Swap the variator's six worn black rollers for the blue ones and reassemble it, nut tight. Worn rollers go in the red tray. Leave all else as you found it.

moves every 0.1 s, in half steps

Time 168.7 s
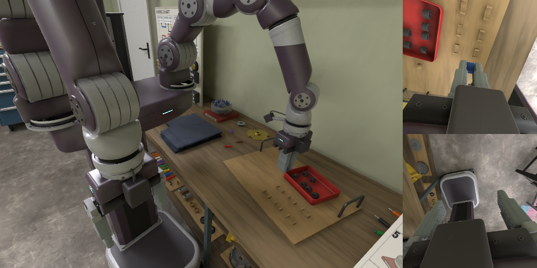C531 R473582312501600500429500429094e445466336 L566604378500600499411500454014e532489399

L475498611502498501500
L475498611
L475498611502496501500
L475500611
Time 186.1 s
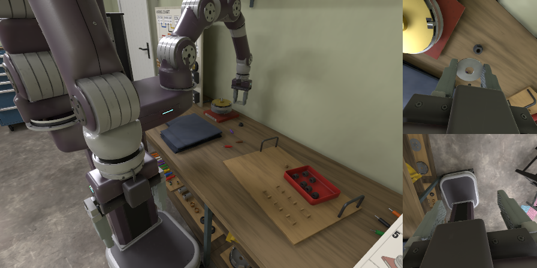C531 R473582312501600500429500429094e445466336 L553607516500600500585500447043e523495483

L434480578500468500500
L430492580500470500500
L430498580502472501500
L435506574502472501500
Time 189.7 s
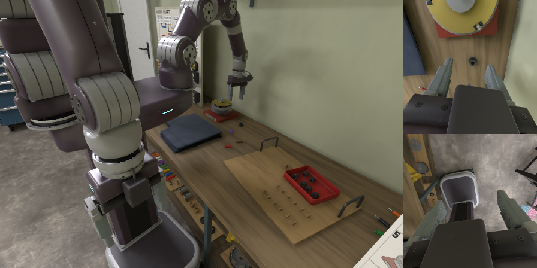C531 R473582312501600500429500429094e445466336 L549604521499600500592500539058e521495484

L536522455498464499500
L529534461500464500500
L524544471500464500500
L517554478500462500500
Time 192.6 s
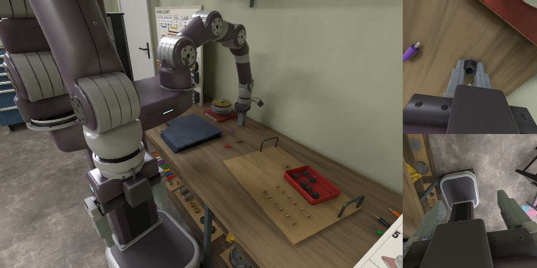C531 R473582312501600500429500429094e445466336 L558636510500600500556500583021e532519484

L497432498500486500500
L497412500499478502500
L494400505499472502500
L488400513499470502500
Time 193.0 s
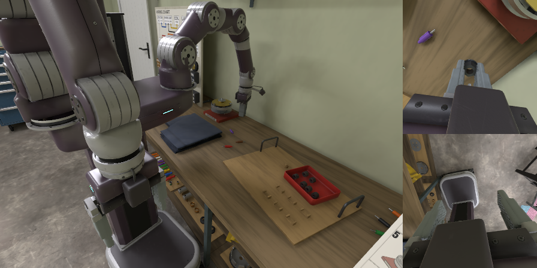C531 R473582312501600500429500429094e445466336 L558622510501600500546500589021e529505482

L473412530499466502500
L458428546499464502500
L444454563500466500500
L435476574500468500500
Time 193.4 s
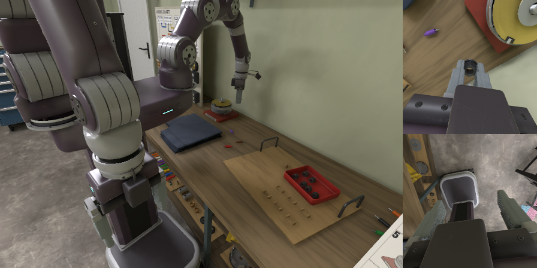C531 R473582312501600500429500429094e445466336 L550605520501600500521500598021e521495484

L430490580499470502500
L430496580500472503500
L434500576502474501500
L440504568503474500500
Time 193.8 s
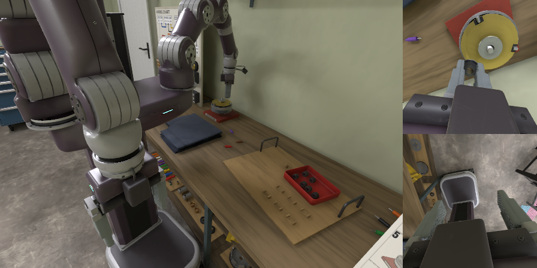C531 R473582312501600500429500429094e445466336 L536604536500600499500501600021e513498492

L457512545502480501500
L476522522502486501500
L491518508502492501500
L499506502
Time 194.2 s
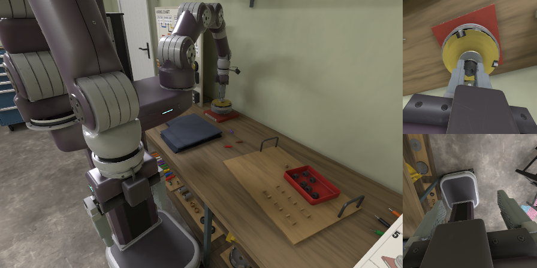C531 R473582312501600500429500430094e445466336 L530608543500600499489500599021e510503496

hold
hold
L500504497
L500512497
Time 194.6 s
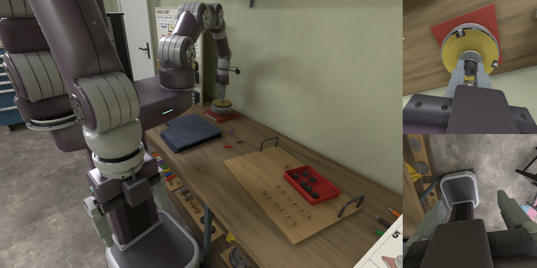C531 R473582312501600500429500429094e445466336 L531608543500600500489500599021e510503496

L500516497
L498516499
hold
hold
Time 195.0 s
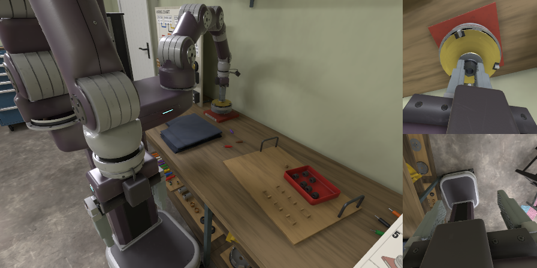C531 R473582312501600500429500429094e445466336 L531611543500600500489500599021e510505497

hold
hold
L498502496500542500500
L498504496500586500500
L497504498500606500500
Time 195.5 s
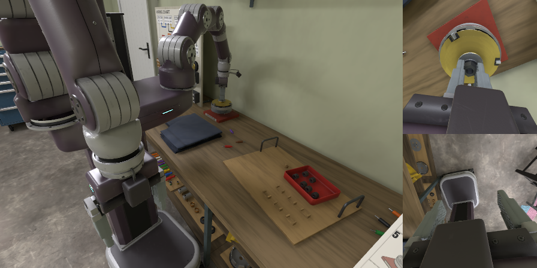C531 R473582312501600500429500429094e445466336 L531611543500600500508500600021e510505497

L497504498500608500500
L497504498500608500500
L497502498500608500500
L497502498500608500500
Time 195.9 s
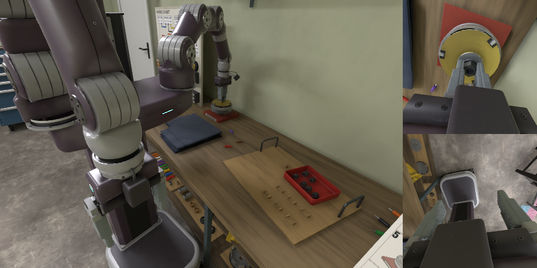C531 R473582312501600500429500430094e445466336 L531611543500600500581500558021e510505497

L497502498500608500500
L498504499500608500500
L498504499498608499500
L498504499498608499500
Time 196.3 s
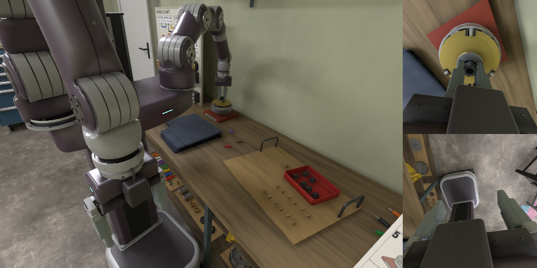C531 R473582312501600500429500430094e445466336 L531611543500600500599500485021e510505497

L498504499500608500500
L498502499500608500500
L500502497500608500500
L500502497500608500500
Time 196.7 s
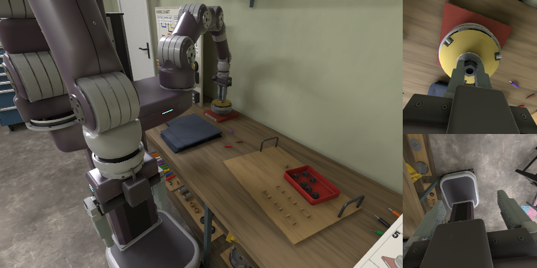C531 R473582312501600500429500429094e445466336 L531611543500600500560500420021e510505497

L500502497500608500500
L500502497500608500500
L500502497500608500500
L500504497498610499500
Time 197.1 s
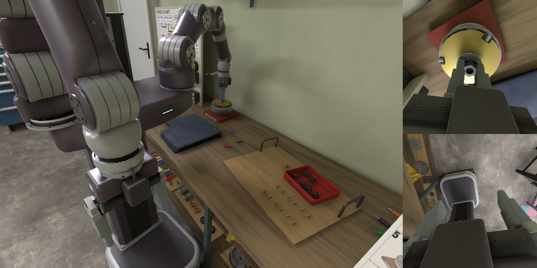C531 R473582312501600500429500429094e445466336 L531611543500600500487500401021e510505497

L500504497498610499500
L500502497500608500500
L500502497500608500500
L500502497500608500500
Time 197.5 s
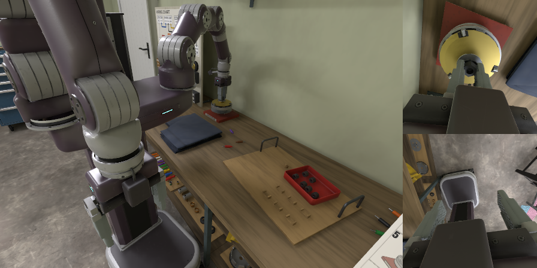C531 R473582312501600500429500429094e445466336 L531611543500600500421500439021e510505497

L498502496500608500500
L498502496498608499500
L498502496498602499500
L498502496500566500500
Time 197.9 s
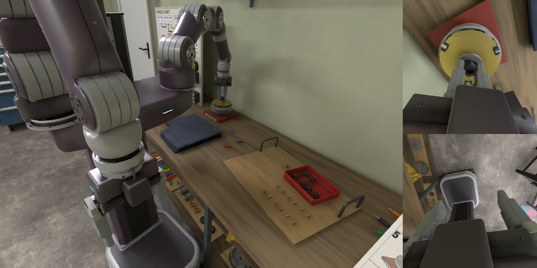C531 R473582312501600500429500429094e445466336 L531611543500600500401500510021e510505497

hold
hold
hold
L498504496500500500512
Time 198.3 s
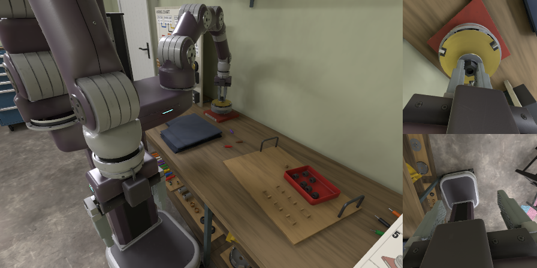C531 R473582312501600500429500429094e445466336 L531611543500600500402500521021e510505497

hold
hold
hold
L498496499500478500500
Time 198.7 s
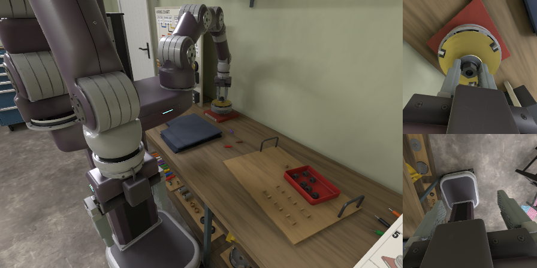C531 R473582312501600500429500429094e445466336 L531612543500600500402500521033e510506497

L498496499500438500500
L498496499500406500500
L500498497500396500500
L500498497500396500500
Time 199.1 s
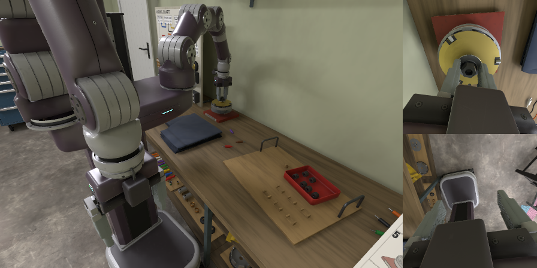C531 R473582312501600500429500429094e445466336 L531611543500600500406500465033e510505497

L500498497500396500500
L498496499500396500500
L498498499500394500500
L500498500500394500500
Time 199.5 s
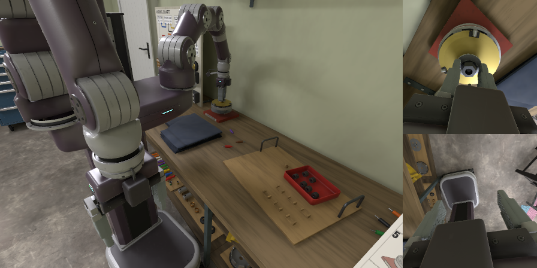C531 R473582312501600500429500429094e445466336 L531611543500600500457500410033e510505497

L498498499500396500500
L498496499500396500500
L498496499500396500500
L500498497500394500500
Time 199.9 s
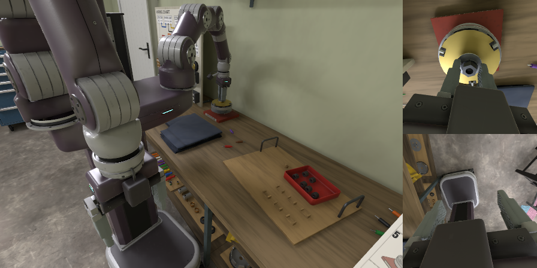C531 R473582312501600500429500429094e445466336 L531611543500600501540500408033e510505497

L500498497500396500500
L498498499500396500500
L500496500500396500500
L498498499498396499500
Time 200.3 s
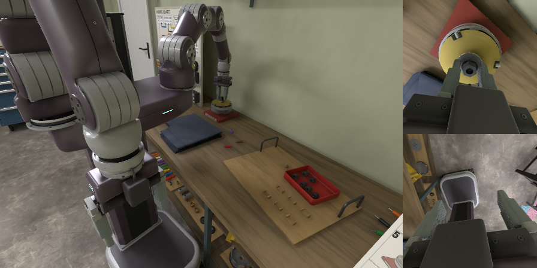C531 R473582312501600500429500429094e445466336 L531611543500600501588500452033e510505497

L500498497498396499500
L498498499500394500500
L498496499500394500500
L498496499500396500500
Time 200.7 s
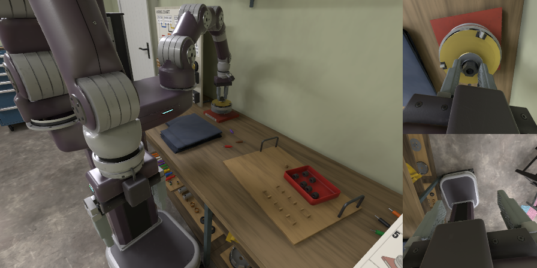C531 R473582312501600500429500429094e445466336 L531611543500600500593500536033e510505497

L500498497500396500500
L500498497500418500500
L498498499500458500500
hold
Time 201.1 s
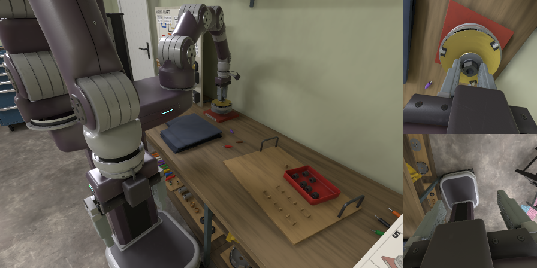C531 R473582312501600500429500429094e445466336 L531611543500600500567500574033e510505497

hold
hold
L500498497500500500467
hold
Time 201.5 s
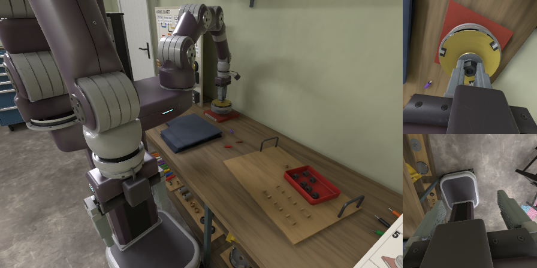C531 R473582312501600500429500429094e445466336 L531611543500600500567500574021e510505497

hold
hold
L498498496500524500500
L498498496500564500500
L498498496500594500500
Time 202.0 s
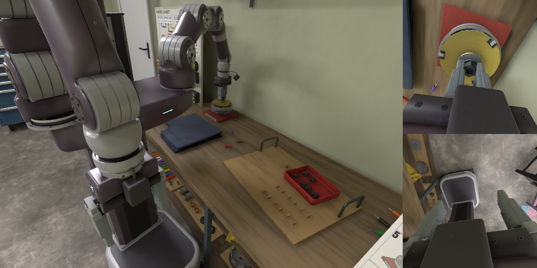C531 R473582312501600500429500429094e445466336 L531611543500600500581500559021e510505497

L498498496500604500500
L498498496500606500500
L498498496500606500500
L498498496500606500500
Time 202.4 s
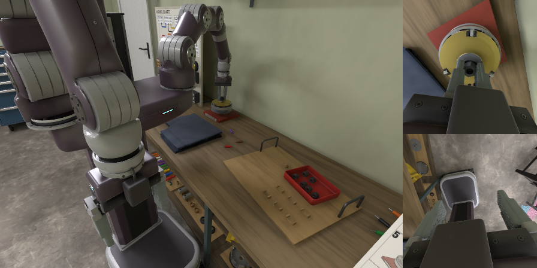C531 R473582312501600500429500429094e445466336 L531611543500600500600500497021e510505497

L498498496500606500500
L498498496500606500500
L498498496500606500500
L498498496500606500500
